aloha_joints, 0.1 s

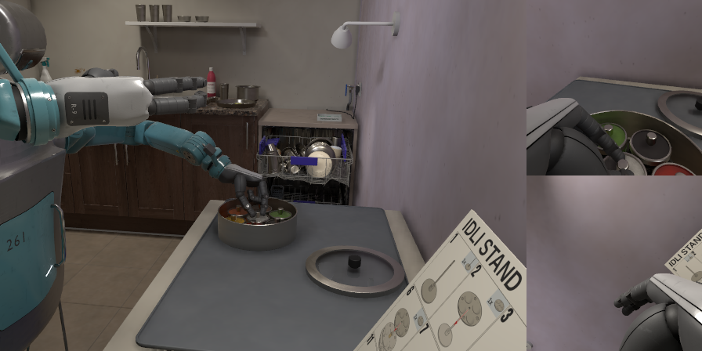R joints 60 52 0 139 -107 61 -57, 445 -158 408, 19 98 9, 98 -18 -10, 96, tips 15 -12 123, 21 106 124, 4 106 125. L joints 54 80 -50 122 -132 41 -84, 550 301 62, 31 -60 -74, -89 -46 0, 5, tips 15 -32 124, 16 -58 126, 7 -45 63. Torso joints 212. Camera 606 -710 456, -4 96 -29, 100 5 2
[0.944, 1.395, -0.877, 2.125, -2.304, 0.709, -1.459, 0.05, 0.015, -0.032, 0.124, 0.016, -0.058, 0.126, 0.007, -0.045, 0.063, 1.045, 0.907, 0.001, 2.421, -1.859, 1.063, -1.002, 1.00, 0.015, -0.012, 0.123, 0.021, 0.106, 0.124, 0.004, 0.106, 0.125, 0.212]

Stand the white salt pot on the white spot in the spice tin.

[0.943, 1.394, -0.878, 2.124, -2.304, 0.710, -1.459, 0.10, 0.016, -0.028, 0.124, 0.016, -0.061, 0.126, 0.007, -0.045, 0.063, 1.045, 0.907, 0.000, 2.420, -1.859, 1.063, -1.002, 1.00, 0.015, -0.012, 0.123, 0.021, 0.106, 0.124, 0.004, 0.106, 0.125, 0.212]
